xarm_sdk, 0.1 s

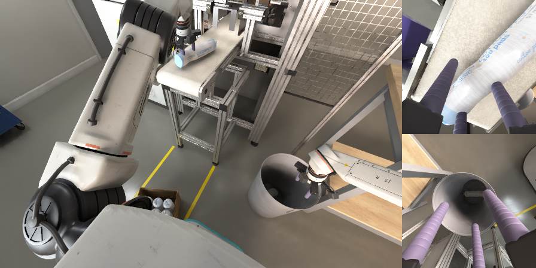R 570 -275 628, 6 -23 -97, -99 -11 -4, 78. L 808 498 930, 17 7 -98, 69 -72 7, 63. Head 29 53. Camera 122 36 1364, 52 29 -80, 48 -88 0
right.set_servo_cartesian([569.9, -274.6, 627.6, -177.9, -13.8, -84.2])
right.set_gripper_position(571)
left.set_servo_cartesian([808.4, 498.1, 929.8, 175.7, -9.8, 44.5])
left.set_gripper_position(462)
head.move(28.7, 53.3)

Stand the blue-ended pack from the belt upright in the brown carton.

right.set_servo_cartesian([569.9, -275.0, 628.1, -177.9, -13.8, -84.2])
left.set_servo_cartesian([803.0, 497.6, 933.2, 175.7, -9.7, 35.9])
left.set_gripper_position(456)
